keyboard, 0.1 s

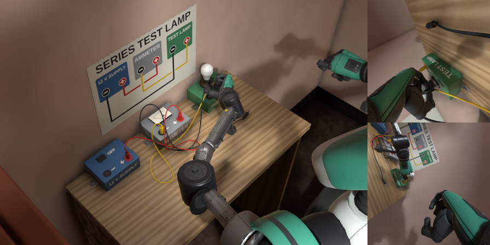R 447 934 1017, -14 75 65, -85 -42 31, 11, tips 17 28 106, 18 66 107, 6 44 74, -10 40 66, -22 39 60. L 75 1065 1090, -72 31 62, -69 -23 -69, 1, tips 18 -35 106, 18 -57 109, 6 -45 62, -10 -44 56, -22 -42 51. Base. Camera 1153, -1 76 65, 100 1 0

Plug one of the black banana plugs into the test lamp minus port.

R> x1 L> f1 l1 x1
